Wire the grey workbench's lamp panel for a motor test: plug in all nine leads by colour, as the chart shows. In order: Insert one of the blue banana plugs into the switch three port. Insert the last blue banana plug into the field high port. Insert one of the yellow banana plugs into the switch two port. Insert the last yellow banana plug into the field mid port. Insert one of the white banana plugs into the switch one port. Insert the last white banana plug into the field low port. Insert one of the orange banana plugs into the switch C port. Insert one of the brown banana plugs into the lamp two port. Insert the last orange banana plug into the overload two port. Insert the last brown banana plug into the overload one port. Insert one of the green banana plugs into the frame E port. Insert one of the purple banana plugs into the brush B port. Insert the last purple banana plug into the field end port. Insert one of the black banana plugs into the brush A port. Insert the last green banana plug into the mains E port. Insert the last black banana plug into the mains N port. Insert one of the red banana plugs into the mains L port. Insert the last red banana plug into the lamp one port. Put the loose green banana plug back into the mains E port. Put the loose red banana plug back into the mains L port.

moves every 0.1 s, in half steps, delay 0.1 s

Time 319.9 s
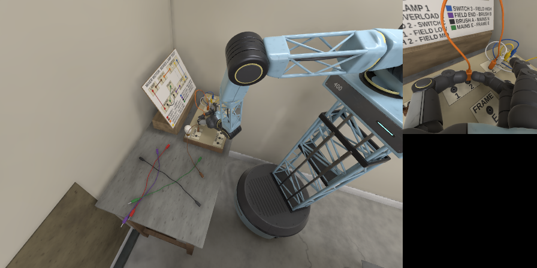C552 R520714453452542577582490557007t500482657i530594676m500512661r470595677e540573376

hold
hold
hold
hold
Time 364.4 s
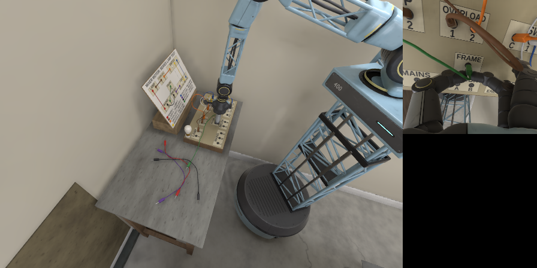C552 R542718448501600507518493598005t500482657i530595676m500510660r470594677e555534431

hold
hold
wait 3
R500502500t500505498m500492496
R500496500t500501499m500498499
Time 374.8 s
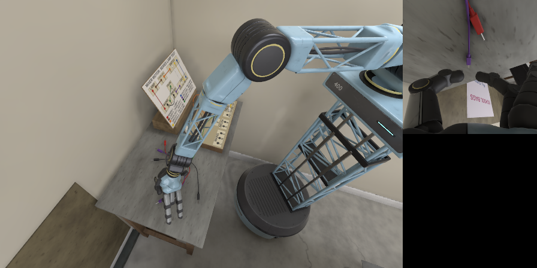C552 R469722321467589469556493418023t500476658i530624657m500522660r470625657e542557359

R503540499
R501546498
R501544498
R500534500
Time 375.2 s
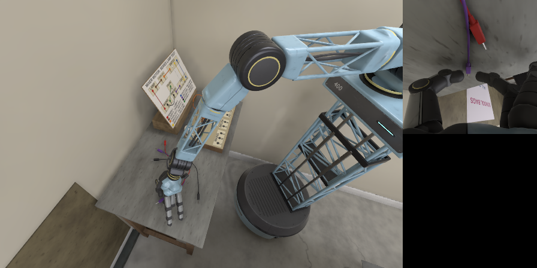C552 R469731321467589469556493418023t500476658i530624657m500522660r470625657e542565358

R499522502
R499512502
R500508500
hold
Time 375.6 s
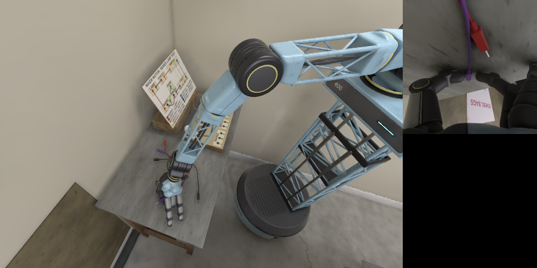C552 R469733321467589470556493418022t500477657i530625656m500522660r470625657e542568358

hold
hold
Rt500498502
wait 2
Rt500501502m500496500
Rt500503501m500495500
Rm500495500
Rt500503501m500495500
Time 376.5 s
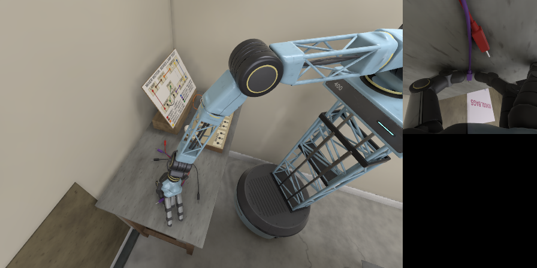C552 R469733321467589470556493418016t500479657i530625656m500518660r470625657e542568358

Rt500503501m500495500
Rm500495500
Rt500503501m500495500
Rt500499500m500499499
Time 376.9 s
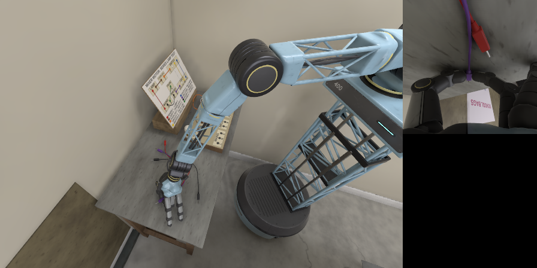C552 R469733321467589470556493418009t500481657i530625656m500513661r470625657e542568358

Rt500501499i500497503m500495497r500497502
Rt500504498i500493506m500490494r500493506
Rt500507497m500487493r500493506
Ri500493506m500489494r500492506
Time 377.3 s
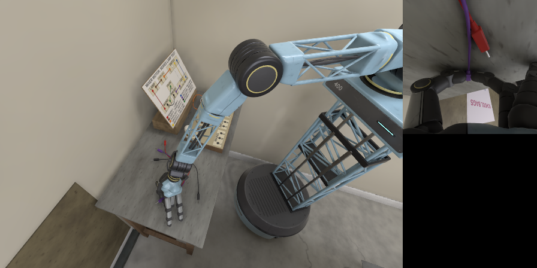C552 R469733321467589469556492418007t500481656i530624658m500511659r470619661e542568358

R500500500t500508497i500493506m500489494r500492506
R500492500t500508497i500492506r500492506
R497478501i500492506m500488494r500492505
R496462500i500492506r500492505
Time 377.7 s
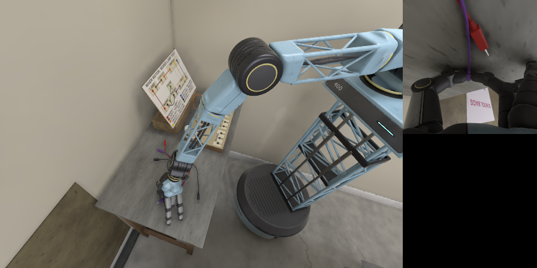C552 R470731321467589469556492418006t500482657i530617663m500511660r470610668e542566358

R497454501t500506498i500492506m500490495r500492505
R500456500t500504499i500492505m500494497r500492505
R502472501t500503499i500492505m500495497r500492504
Ri500492505
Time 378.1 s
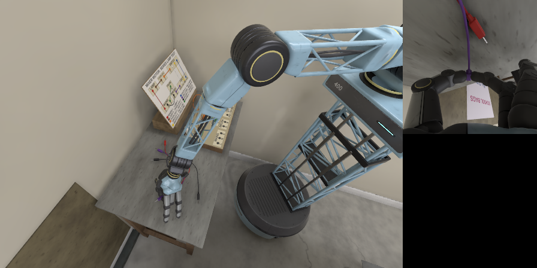C552 R469723321467589469556493418007t500481657i530608670m500512660r470600674e542558358

Ri500492505r500496502
Ri500492505m500494497r500496501
R500500500
hold
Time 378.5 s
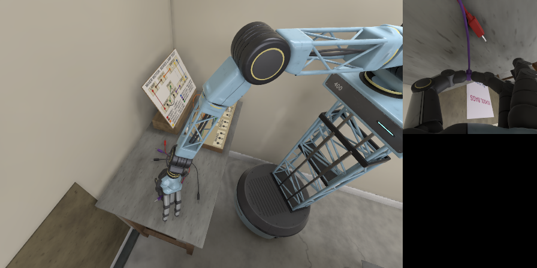C552 R469723321467589469556493418007t500481657i530599675m500512660r470594676e542558358

hold
R499492502497500501500e499494511
R501482503496498504500i500501499e500482513
R502466505494498508500e505466487
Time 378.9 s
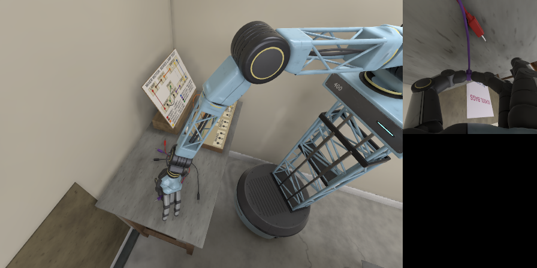C552 R469722321466588468557492418007t500481657i530598676m500512660r470594676e542557359

R499452506491498513500e507458468
R499440506488496519500t500504498i500498500
R496430512486496522500t500505498i500497501m500493497r500501500
R495424513486496522500t500506497i500497501m500491495
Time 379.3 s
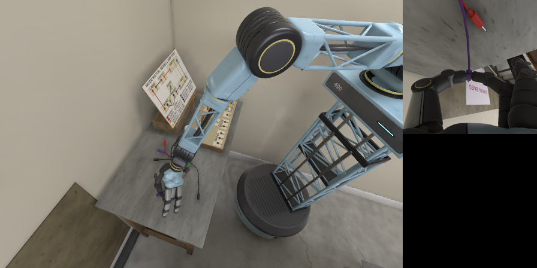C552 R469710322457581460559492420007t500482657i530597675m500512660r470594676e544547353

R495422513486496520500i500498501m500490495
R496420512487492516500t500507497m500488494
R495418513489490512500t500508496m500487493
R495414513493488510500
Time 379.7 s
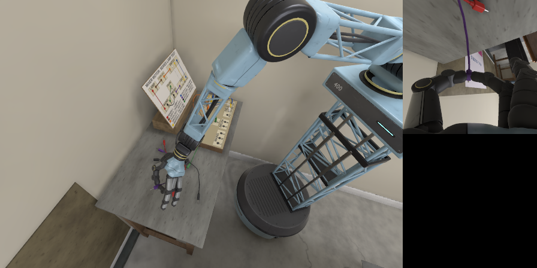C552 R467693325450572452564493423006t500482657i530595676m500511660r470595676e545536355

R495412513494486508500m500488493
R496412512496484504500
R495414513494484504500
R495414513495484502500
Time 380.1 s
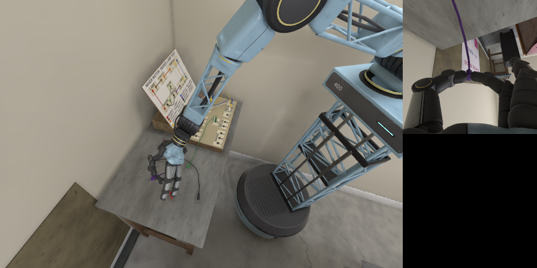C552 R467675328452568444571493430006t500482657i530595676m500511660r470595676e547523361

R497414514496484503500
R496410512496484503500
R495412513495486502500
R494414512495484502500
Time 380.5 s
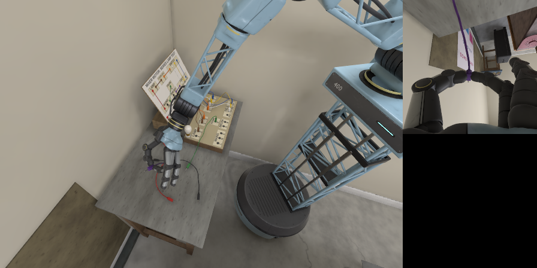C552 R466657330456565438578493438006t500482657i530595676m500511660r470595676e552511366

R496416512497484501500
R498418508500482500500
R499418506501482498500
R497420505501482498500
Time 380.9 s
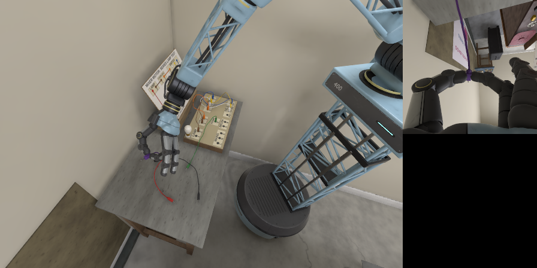C552 R466640332464565433585493448006t500482657i530595676m500511660r470595676e556501368

R497422505501484498500
R497426505501484498500
R498434504501486498500
R499452502503488499500
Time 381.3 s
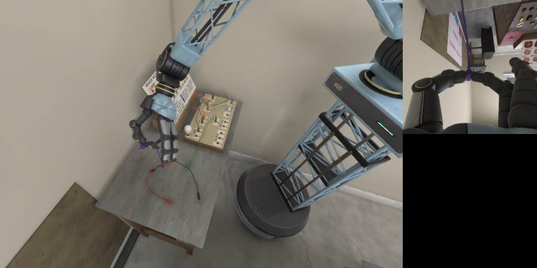C552 R466625333472566430590492457006t500482657i530595676m500511660r470595676e561493368

R497468501t500507496m500489494r500499500
R498484499500496500500t500504498i500499500m500493497r500499501
R500494500t500503498m500495498
hold
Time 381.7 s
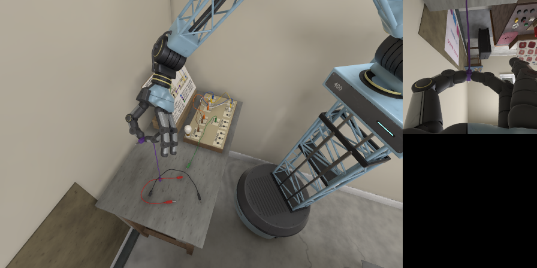C552 R466621333474566430591493460007t500482657i530594676m500512660r470595676e562492368

Ri500501500
hold
hold
hold
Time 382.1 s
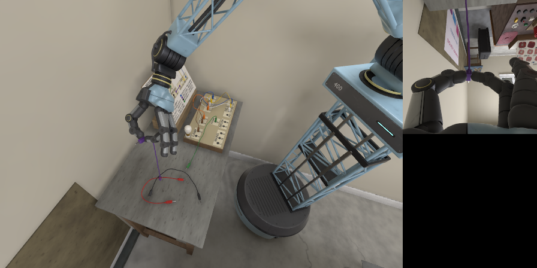C552 R466621333474566429591493460007t500482657i530595676m500512661r470594677e562492368

hold
hold
hold
hold
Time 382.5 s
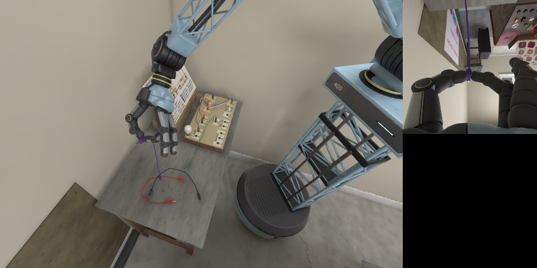C552 R466621333474566429591493460007t500482657i530595676m500512661r470594677e562492368

hold
hold
R506498505501496498500
R512494511503488499500
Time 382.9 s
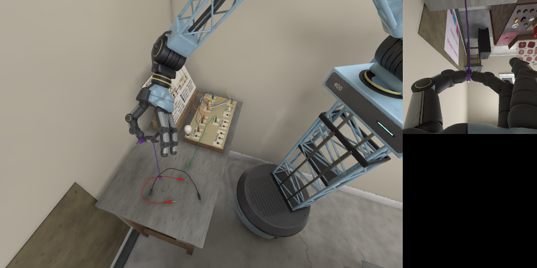C552 R466621333475566429592492461007t500482657i530595676m500512661r470594677e562492368

R520488519503478499500
R529484526504470497500
R538482535505462498500t500505498m500494497
R546480541507454499500m500493497r500501499
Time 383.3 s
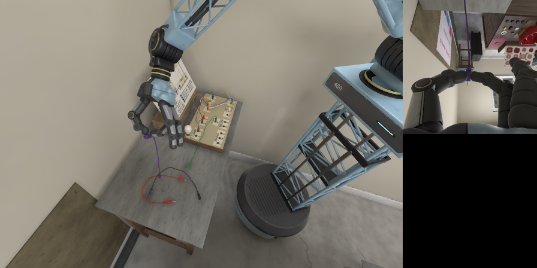C552 R472618338490569428597493479005t500482657i530595676m500511660r470594677e562492370

R547476544508452497500t500506497m500492496
R547476544508452497500t500507497m500490495
R542478537505456498500t500507496m500489493
R536482531505462498500t500508496m500487493
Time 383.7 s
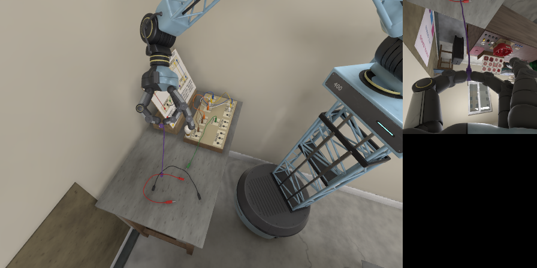C552 R481614347512572432599493510004t500483657i530595676m500511661r470595676e561492372

R527488522504472497500m500487492
R518492513503482499500t500509495m500486492
R508496506
R504498502500496500500t500506497i500499500m500490495r500499501
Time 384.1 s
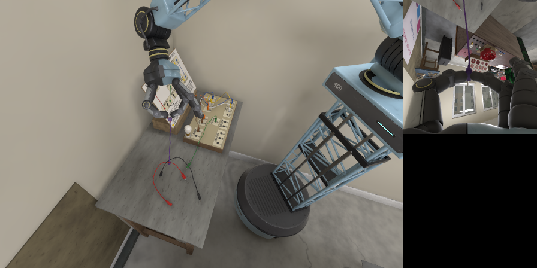C552 R486612351521573436597493524004t500483657i530595676m500511661r470595676e561493372

Rt500504498m500493496
hold
R500498500
Ri500501500
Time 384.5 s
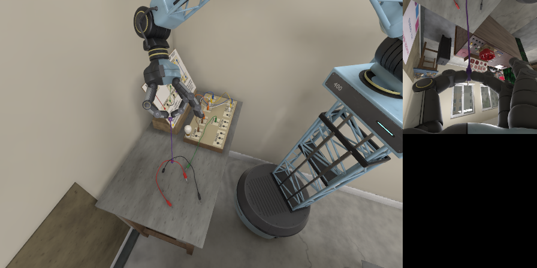C552 R486612351522573436597492525004t500483657i530593677m500511661r470594677e561493372

hold
hold
hold
R499506497
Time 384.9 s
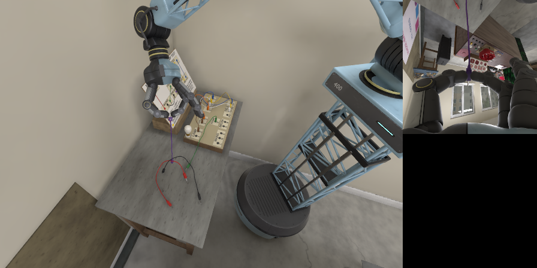C552 R486612351522573436597492524004t500483657i530595676m500511661r470594677e561493372

R499514493
R497528487502500501500
R496538482504500500500
R496550478e487524491
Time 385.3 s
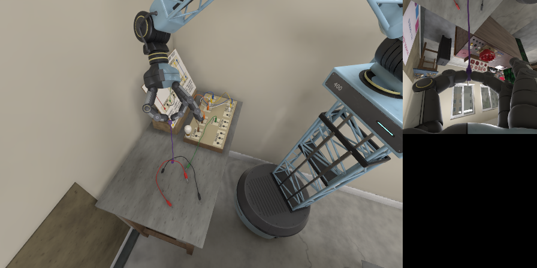C552 R485617349522574437597492524004t500483657i530595677m500511661r470594677e559496371

R496556473504500502500
R497560471504500502500
R497558465506498501500t500505498m500492496r500501499
R498560459508498502500t500504498m500493496r500500499
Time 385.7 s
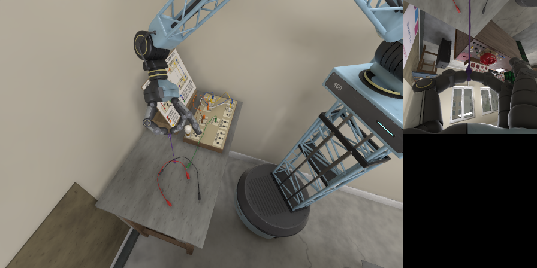C552 R485629343522576439596492525004t500483657i530595677m500511661r470594677e556502367

R499560453508498502500t500505497m500492495
R502560452507498504500t500506497m500490495
R502560447509496505500m500489494r500501500
R503562445510496503500t500507496m500488493
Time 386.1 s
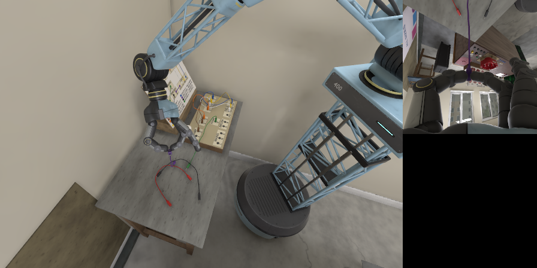C552 R485641333522579443596492527004t500483658i530595677m500511661r470594676e554508360

R506564445510496503500t500508496m500486492
R510570449512494504500m500488493
R513572448513492505500t500507496m500489493r500499500
R518578446513488505500m500488493
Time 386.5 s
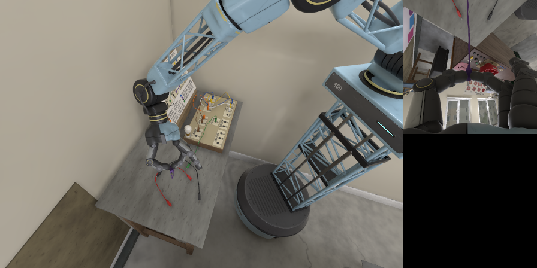C552 R487656323523584451595492531004t500483658i530595677m500511661r470595676e552516350

R520582443515488505500t500508495m500486492
R523584445515488505500t500509495m500486491e499544444
R523582446514488507500
R523584451514486507500
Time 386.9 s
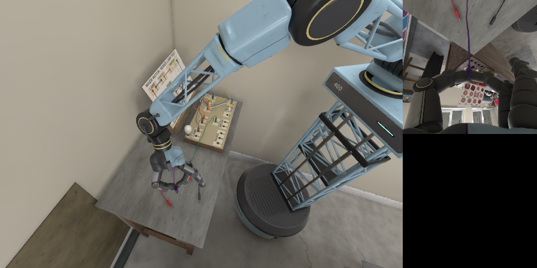C552 R492673312524589461592492539004t500483658i530595677m500511661r470594676e552525338

R523586454514486507500
R525586463514486507500
R524586474516486508500
R526586484516486508500
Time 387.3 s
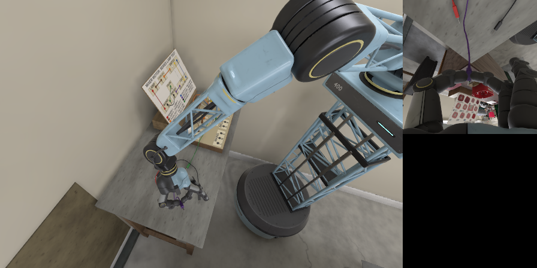C552 R497691305523593473588492547004t500483658i530595677m500511661r470594676e554537327

R527588487516484508500
R529588488515484510500
R528588489515486510500e514554458
R526584493513488509500
